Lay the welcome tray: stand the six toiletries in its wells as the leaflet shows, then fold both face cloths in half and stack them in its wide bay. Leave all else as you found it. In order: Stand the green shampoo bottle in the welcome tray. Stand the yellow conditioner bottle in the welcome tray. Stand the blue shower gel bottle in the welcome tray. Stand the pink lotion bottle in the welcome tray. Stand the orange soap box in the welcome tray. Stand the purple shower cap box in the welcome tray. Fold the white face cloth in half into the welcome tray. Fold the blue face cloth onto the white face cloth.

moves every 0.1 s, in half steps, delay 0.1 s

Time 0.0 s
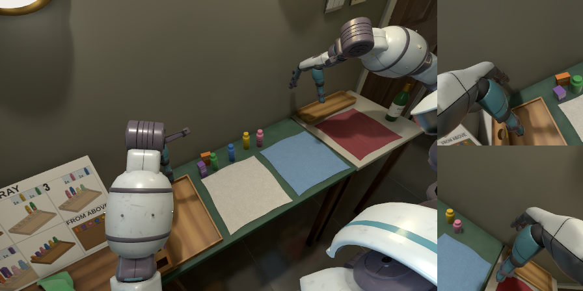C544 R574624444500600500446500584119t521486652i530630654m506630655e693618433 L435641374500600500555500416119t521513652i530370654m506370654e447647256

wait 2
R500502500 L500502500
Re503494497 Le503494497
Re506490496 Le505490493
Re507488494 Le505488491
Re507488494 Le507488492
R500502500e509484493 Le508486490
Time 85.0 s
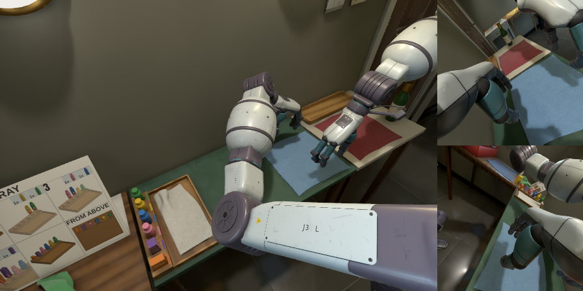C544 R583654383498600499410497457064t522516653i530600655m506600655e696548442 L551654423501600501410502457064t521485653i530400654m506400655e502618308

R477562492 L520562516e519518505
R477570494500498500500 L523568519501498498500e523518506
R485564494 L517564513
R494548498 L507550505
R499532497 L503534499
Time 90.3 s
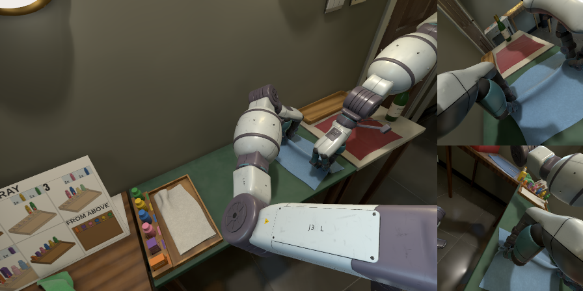C544 R577666382498600499411498455001t522533653i529553651m507555651e688557444 L556667426502600501410503456001t522465653i529444653m507444652e507623309

hold
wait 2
R496478499 L504478501
R493454495e499470504 L508452503
R488430493e494454504 L511426506
R481424489 L508422501
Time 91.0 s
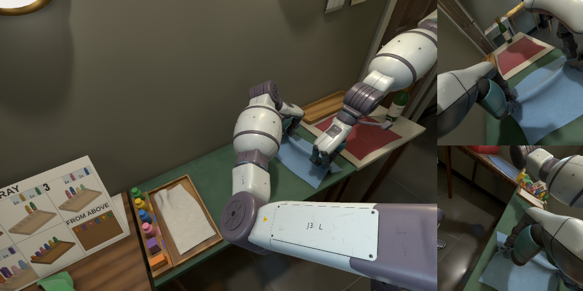C544 R577661382498600499410498455001t522533653i529553651m507555651e688554444 L557662426502600501410503456001t522465653i529444653m507444652e506621310

R459430479 L482428491500502500500
R439450469500502500500 L452448474500504500500
R418472462 L423474461498506499500
R408490456500502500500e390520509 L406490455498506499500
R405502452500504500500e383526504 L399502450498506499500
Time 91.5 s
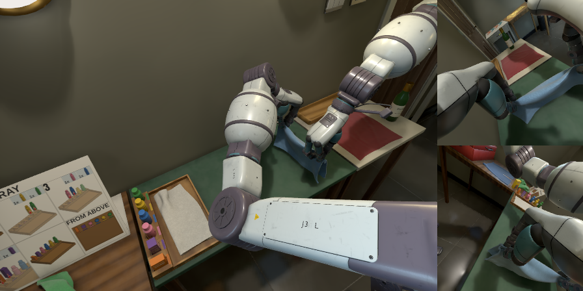C544 R564646376498600499410498456001t522533653i529553651m507555651e676549447 L549646422502600502409502458001t522465653i529444653m507444652e499615308

R404502454 L399502450500506500500
R406502453499504502500 L401502451499508502500
R408502454 L403502452497508501500
R408504456501504503500 L401502451498508499500e465478455
R406502455 L401502451498506499500
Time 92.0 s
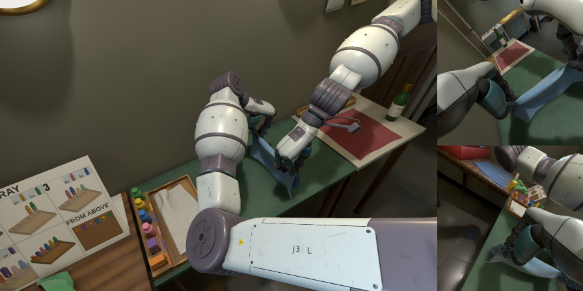C544 R536646363499600499409498459001t522533653i529553651m507555651e640557445 L520646408502600501406502465001t522465653i529444653m507444652e487610292

R405502452501504503500e398520471 L399502450499506502500
R406502455 L401502451499506502500
R406502455499504502500 L402502449497508501500
R408504454 L403504450497508501500
R408506454 L405502452
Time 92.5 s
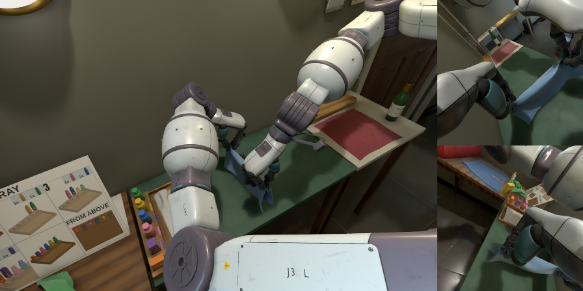C544 R511647351499600499407498462001t522533653i529553651m507555651e613561436 L493646394502600501404502471001t522465653i529443653m507445652e481605282

R410506454501502503500 L409506452500502500500
R412508455 L411508452
R413510453 L413508453e481478476
R414510456 L415508454
R416508456 L418506455
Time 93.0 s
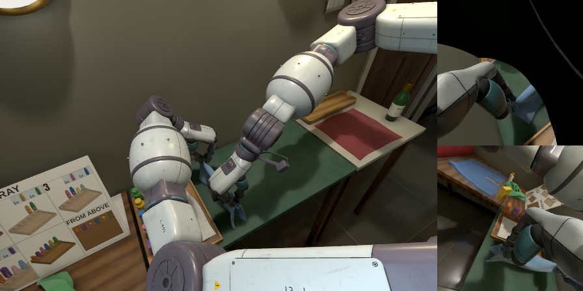C544 R489648340499600499407498463000t522533653i529553651m507555651e595564426 L471648383503600501404503472001t522465653i529443653m507445652e477601276

R423504461 L423504459
R429504461 L430504464
R434508465 L434506465
R438512467e457526448 L438510467
R443520470e473558452 L443518469
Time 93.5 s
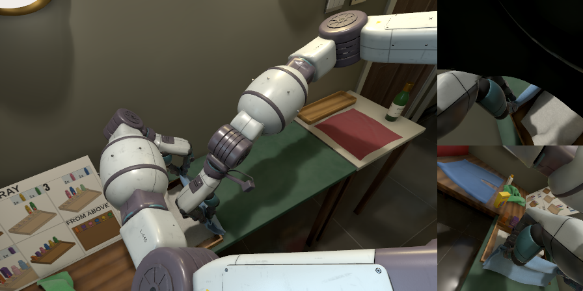C544 R469650329499600499407498463000t522533653i529553651m507555651e578566412 L451650373503600501404503472001t522465653i529443653m507445652e475597273

R448526474e484582451 L450526473
R456534480e492586452 L457532478
R463538484e495572456 L464534482
R473542488e493550461 L471538485
R478542490e491532467 L475540487
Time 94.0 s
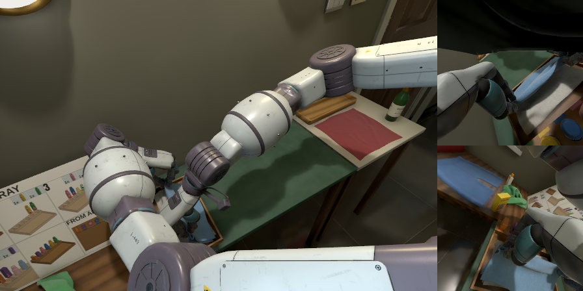C544 R455658322499600499407498463000t522533653i529553651m507555651e572586396 L437658365503600501404503472001t522465653i529443653m507445652e474596275

R483530494e491518478 L475530487
R489522494 L477520487
L486510493
R498502499
hold
